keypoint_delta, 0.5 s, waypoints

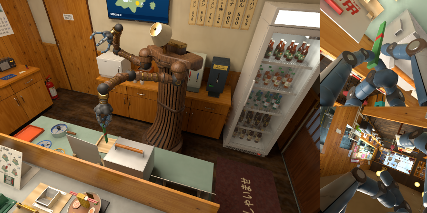R -584 526 1665, -66 43 -61, 51 -34 -79, 0, tips 0 34 122, 74 0 179, 0 32 179, -75 0 179. L -396 893 946, -9 96 -25, 32 27 91, 0, tips 0 32 179, 11 0 180, 0 26 113, -11 0 180. Base. Camera 1319, 2 60 80, 100 -3 0

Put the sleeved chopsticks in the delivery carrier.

R500500500501500500501500500t500499500i499500500m500500500 L563466495503499499504499499t500500500i485500491m500500501r516500491 B500500500
